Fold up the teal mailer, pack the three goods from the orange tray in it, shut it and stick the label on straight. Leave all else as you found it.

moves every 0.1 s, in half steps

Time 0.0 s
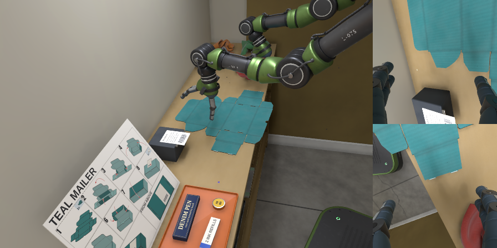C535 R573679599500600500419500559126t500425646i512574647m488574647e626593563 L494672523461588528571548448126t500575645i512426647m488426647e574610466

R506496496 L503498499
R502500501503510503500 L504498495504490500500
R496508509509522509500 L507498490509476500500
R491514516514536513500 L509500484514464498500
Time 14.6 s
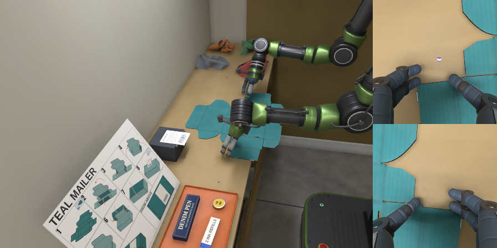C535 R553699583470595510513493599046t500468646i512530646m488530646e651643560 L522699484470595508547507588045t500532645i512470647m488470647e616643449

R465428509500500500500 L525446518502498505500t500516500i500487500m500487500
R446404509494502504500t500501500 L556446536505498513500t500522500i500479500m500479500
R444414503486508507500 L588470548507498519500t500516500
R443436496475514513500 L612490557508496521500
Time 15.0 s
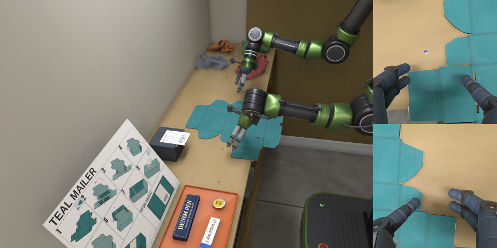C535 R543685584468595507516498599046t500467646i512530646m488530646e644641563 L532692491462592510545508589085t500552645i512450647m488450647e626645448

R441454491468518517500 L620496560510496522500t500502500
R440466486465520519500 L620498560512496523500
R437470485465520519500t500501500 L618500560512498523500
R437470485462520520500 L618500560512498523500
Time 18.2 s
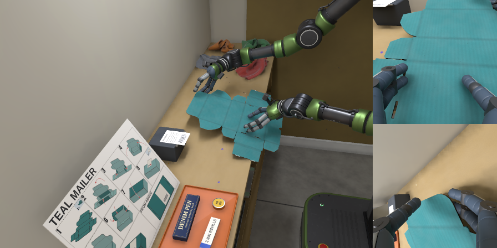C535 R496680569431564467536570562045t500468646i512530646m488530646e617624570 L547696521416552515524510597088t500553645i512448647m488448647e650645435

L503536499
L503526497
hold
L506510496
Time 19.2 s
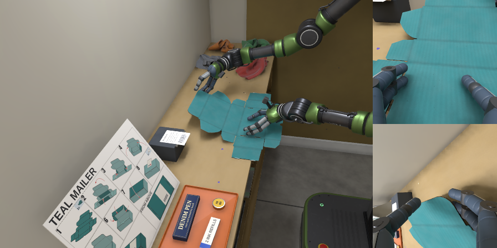C535 R497678568431562462533573560046t500468646i512530646m488532647e617624571 L547699521416551516524509597088t500553645i512448647m488448647e649645436

R540424489478470490500 Lm500499500
R549416485485466480500
R556418479492464474500
R565424472500464471500m500497500
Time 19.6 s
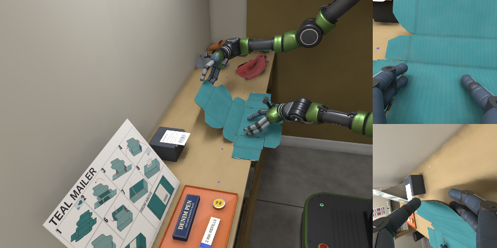C535 R505665566445562444528577558045t500468646i512530646m488530646e618625574 L547699521416551516524508597087t500553646i512448647m488448647e649645436

R573434469507466470500 Lt500502499
R584448465512468473500
R590464461515468476500
R592488460517470481500
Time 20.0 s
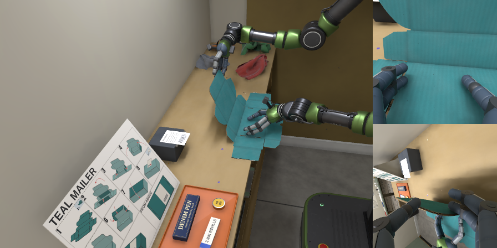C535 R519655560467573440528568567044t500468646i512530646m488528647e622628572 L547699521416551516524509597088t500553645i512448647m488448647e649645436

R592510460516472488500 Lt500502500
R586538464512474492500m500501500
R577560469507476494500t500500499
R563582476503484497500m500502500
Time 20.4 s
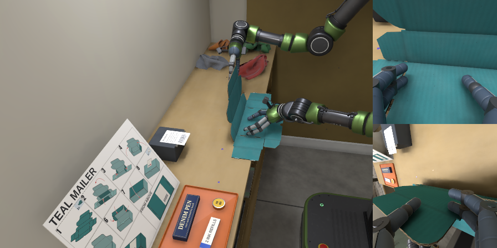C535 R534660554481579442520561577044t500469646i512530646m488528647e628633568 L547699521416551516524509597088t500553645i512448647m488448647e649645436

R552592482501490498500
R554594483m500502500
R558582482m500502500
R546556486m500503500
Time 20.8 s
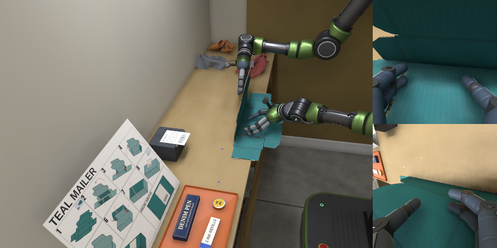C535 R544676551485580442517560578044t500469645i512530646m488528646e636637565 L547699521416551516524509597088t500553645i512448647m488448647e649645436

hold
Rt500500501m500504501
R503502499m500505501
hold
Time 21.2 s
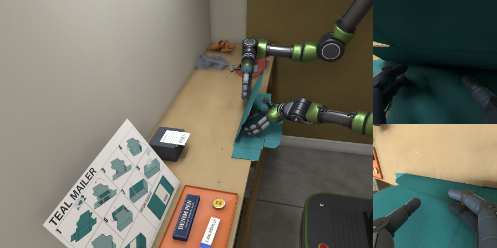C535 R547679550485580442517560578044t500468646i512530646m488528646e638638564 L547699521416551516524509597088t500553645i512448647m488448647e649645436

Rm500505501
Rm500505501
Rm500506501
hold
Rm500506501
hold
hold
Rm500505501
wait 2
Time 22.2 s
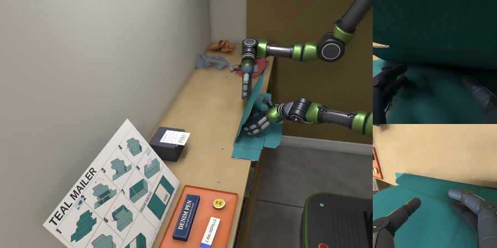C535 R547679550485580442517560578046t500468646i512530646m488531647e638638564 L547699521416551516524509597088t500553645i512448647m488448647e649645436

Rm500504501
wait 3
Rm500503501
hold
Lt500502501
hold
Rm500502500
Lt500502500
Li500501500m500501500
Lt500495500i500505500m500505500
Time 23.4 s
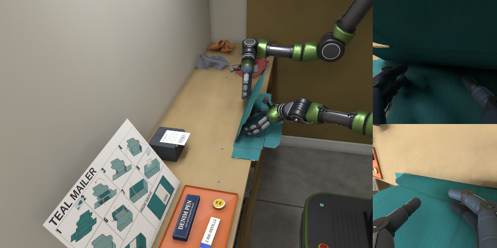C535 R547680550485580442517560578046t500468646i512530646m488531647e638638564 L547699521416551516524508597088t500553646i512449647m488448647e649645436

Lt500489499i500509500m500510500
Lt500487499i500510500m500511500
Rm500501500 Lt500491500i500504501m500507501
Lt500498500i500498500m500504500
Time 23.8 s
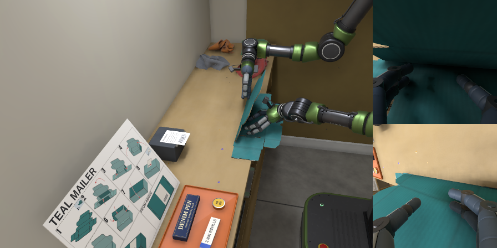C535 R547680550485580442517560578046t500468646i512530646m488531647e638638564 L547699521416551516524509597074t500545645i512457647m488451647e649645436

Lt500502500i500495500m500502500
Lt500504500i500495500m500501500
Lt500505500i500496500m500499500
Li500497500
Lt500506500m500498500
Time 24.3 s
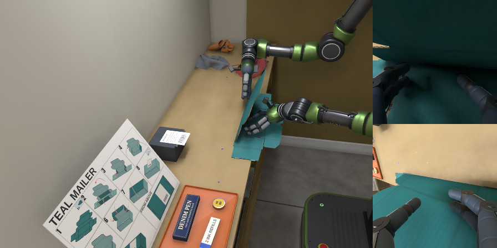C535 R547680550485580442517560578046t500468646i512530646m488531647e638638564 L547699520416551516524509597077t500545645i512451647m488451646e649645436

Li500498499
Rm500500501
Rm500499500 Li500498500
Lt500507500m500497500
R498496499
R478472505
R457444513
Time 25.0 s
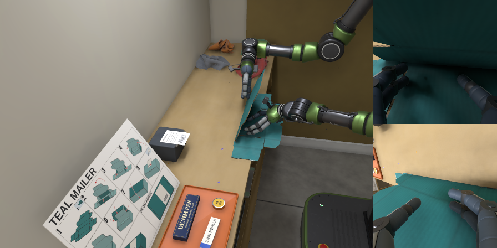C535 R546679550485580442517560578045t500468646i512530646m488531647e637638564 L547699520416551516524509597080t500546646i512448647m488450646e649645436

R446418517
R446408517500504500500
R438414520500508500500
R425428526497514501500
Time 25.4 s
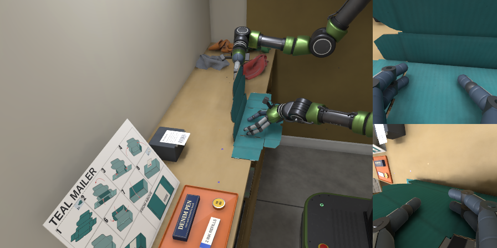C535 R536664553484580442519560578045t500468646i512530646m488531647e629633567 L547699520416551516524509597080t500546646i512448647m488450646e649645436

R414450531494518504500
R409466536488522508500
R409486540483526514500
R418498546480526520500
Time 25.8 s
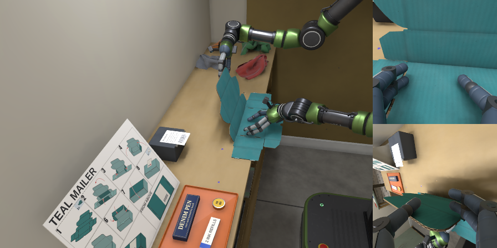C535 R520657559474575439525566571045t500468646i512530646m488531647e619626572 L547699520416551516524509597080t500546646i512448647m488450646e649645436

R452512568485522528500
R492520591493514536500
R537528598504506541500
R564534588512500542500
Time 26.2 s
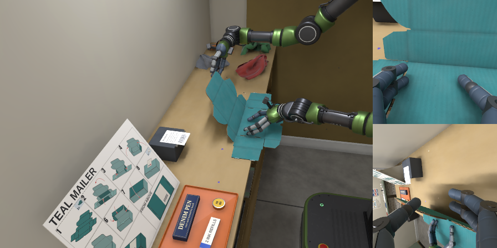C535 R515660572455565438518574565045t500468646i512530646m488531647e619624578 L547699520416551516524509597080t500546646i512448647m488450646e649645436

R578540570516498542500
R581544558519496541500
R578550542522494538500
R572556526525492537500
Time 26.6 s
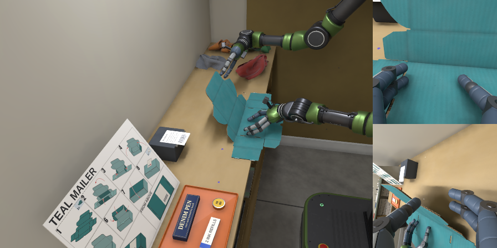C535 R529667584441558444499569573045t500468646i512530646m488531647e631631579 L547699520416551516524509597081t500546646i512448647m488449646e649645436

R568564504526492536500
R564570489526492534500
R560574479529492533500
R558576473531490534500
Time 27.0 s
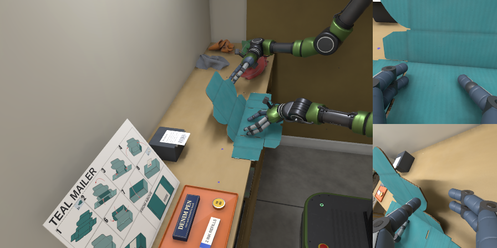C535 R540679584431553450482554582045t500468646i512530646m488531647e641637575 L547699520416551516524509597081t500546646i512448647m488449646e649645436

R557576471531490534500
R554572472528492530500
R539550480519494522500
R520526489
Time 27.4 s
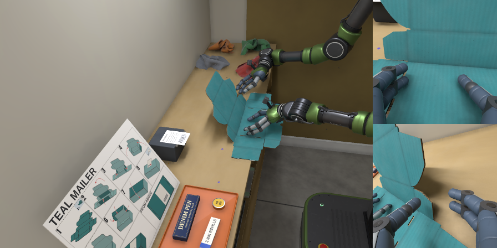C535 R549691579424547455469535589045t500468646i512530646m488531647e649641569 L547699520416551516524509597081t500547646i512448647m488449646e649645436

hold
hold
hold
R500498500
hold
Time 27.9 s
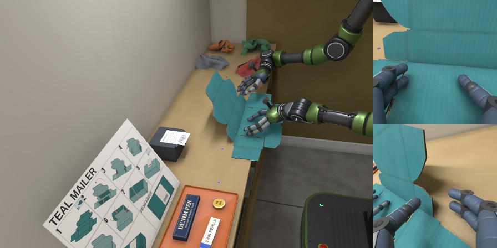C535 R549692579424547455468534589045t500468646i512530646m488531647e649641569 L547699520416551516524509597081t500547646i512448647m488449646e649645436

R499498502
hold
hold
hold
R498512475
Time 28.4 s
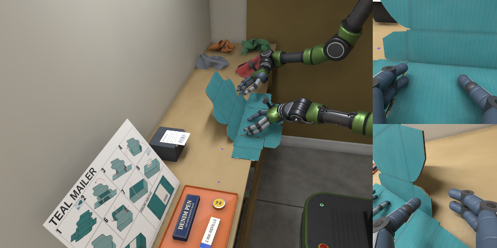C535 R549692579424547455468534589045t500468646i512530646m488531647e649641570 L547699520416551516524509597081t500547646i512448647m488449646e649645436

R494522449
R490524434
R489510440
R504494458
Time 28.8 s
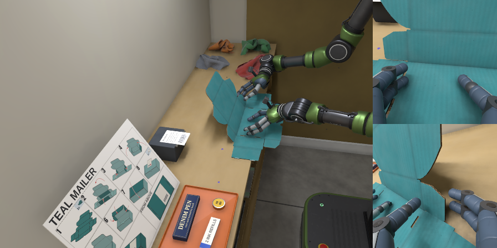C535 R547695570424547455468534589045t500468646i512530646m488531647e650642566 L547699520416551516524509597081t500547646i512448647m488449646e649645436

R522478475498502499500
R538472484493504497500
R542468484490506493500
R539470476486508492500
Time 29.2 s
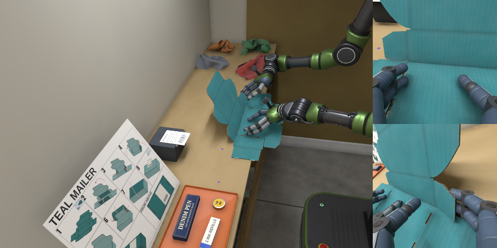C535 R552691566424547455471537588046t500468646i512531647m488531647e657644561 L547699520416551516524509597081t500547646i512448647m488449646e649645436

R532470468484510491500
R518472460482510492500
R504474456482510492500
R493480453484508491500m500497499
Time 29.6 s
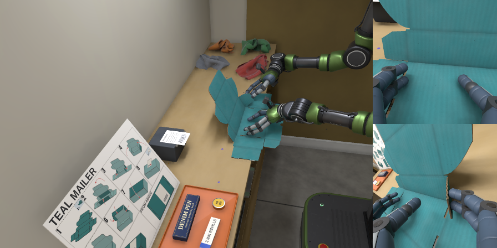C535 R556687560424547455478547586046t500468646i512531647m488533647e664646556 L547699520416551516524509597081t500547646i512448647m488449646e649645436

R483484455487506490500m500496499
R474492455487504490500
R466500458489502491500
R462508463489502491500m500496499
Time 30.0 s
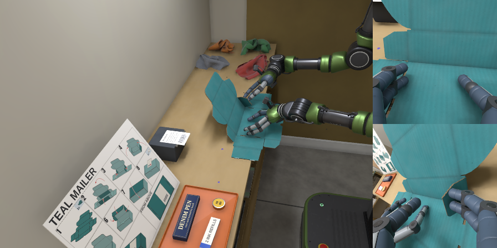C535 R551685552426549454484554582045t500468646i512531646m488530646e664646554 L547699520416551516524509597081t500547646i512448647m488449646e649645436

R459514469491500491500m500498500
R458520477489502491500m500501500
R461524485491502491500
R474518490
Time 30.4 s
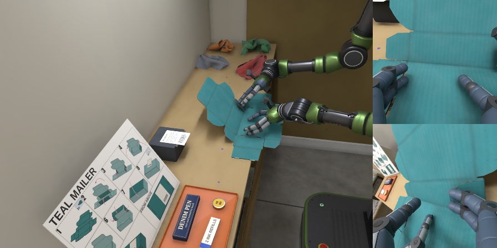C535 R544688548428550452488560579045t500468646i512530646m488529646e658645556 L547699520416551516524509597081t500547646i512448647m488449646e649645436

R486510496497500497500
hold
Rm500501501
hold
hold
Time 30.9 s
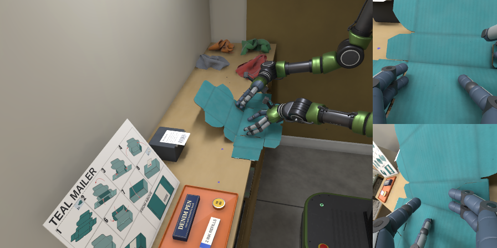C535 R542689547429550451489561578045t500468646i512530646m488529646e656644557 L547699520416551516524509597081t500547646i512448647m488449646e649645436

hold
hold
Rm500502500
hold
hold
Rm500503501
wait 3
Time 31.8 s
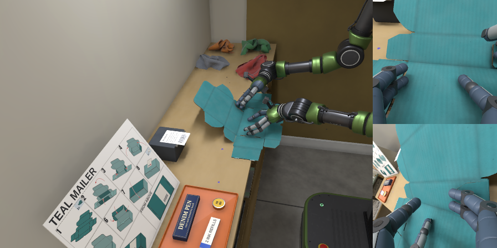C535 R542689547429550451489561578045t500468646i512530646m488530646e656644557 L547699520416551516524509597081t500547646i512448647m488449646e649645436

hold
hold
hold
hold
Rm500503500
hold
hold
Rm500504501
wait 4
R515484496
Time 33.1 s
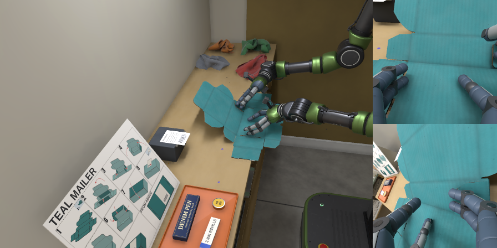C535 R542689547429550451489561578045t500468646i512530646m488530647e656644557 L547699520416551516524509597081t500547646i512448647m488449646e649645436

R528466491 L503508499495502496500
R541452488 L500506500495502482500
R543452487500502500500m500501500 L497504501491504467500
R548468491494512493500m500498499 L495502502488504458500t500507500m500499500
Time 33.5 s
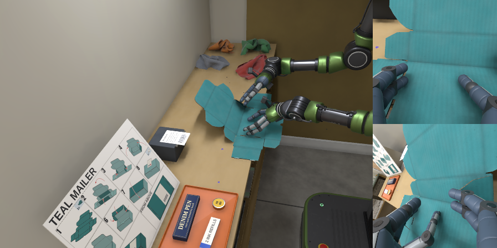C535 R548683545429551451490561578047t500468646i512530646m488533647e663646554 L547699521420558516525508596082t500547646i512448647m488449646e648646437

R553486495487524485500 L493500501486506452500t500507500i500499500
R558500498481532478500 L494502499486504452500t500508500
R560504498480536476500m500499500 L494504499486504452500t500508500
R561504497482536477500m500499500 L496504500486502452500
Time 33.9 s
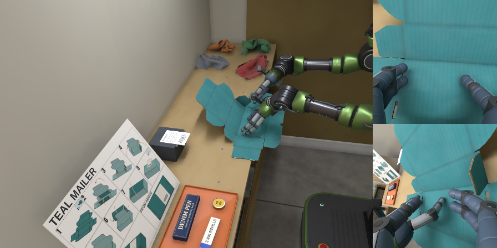C535 R557681545427555459510568573046t500468646i512530646m488531646e677646548 L545698521439578514530507595087t500552646i512448647m488448646e642646444

R559504496482536477500 L495508502485502451500t500506499
R558504498482536477500 L493514501485502451500
R558504498480538476500 L495520502486502454500
R559506500482538477500 L498522499489502466500t500504500
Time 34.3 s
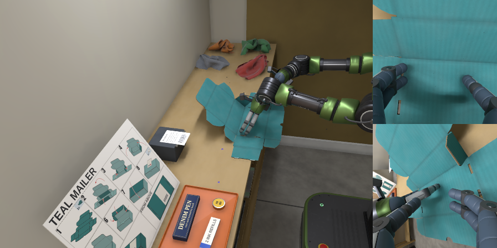C535 R567682545428562468535572560045t500468646i512530646m488531646e692644542 L544699521464593509533504594089t500554645i512448647m488448646e630645452

R557506499482538477500
R557506499482536477500
R556506497482536477500
R556514488483532479500 Lm500501502
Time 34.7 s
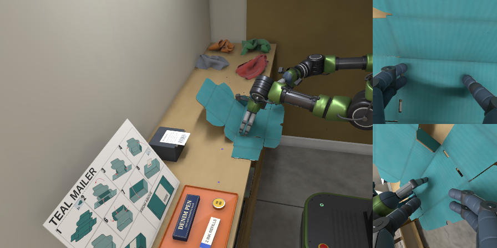C535 R578684544431569477557571542045t500468646i512530646m488531646e706640539 L544699521470595507534503594089t500554645i512448647m488448646e626645454

R555526476486526483500
R549548459492518490500
R543570447496510494500
R529588456
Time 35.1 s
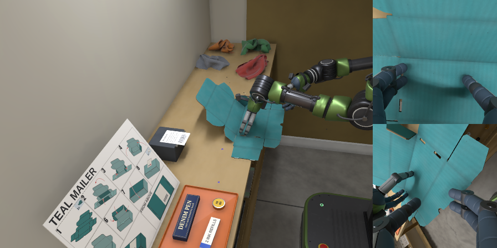C535 R587691538434573480567569529045t500468646i512530646m488531646e716636545 L544699521470595507533504594089t500554645i512448647m488448647e626645454

R511592474 Lt500503501
R487566494
R472532505
R460506511
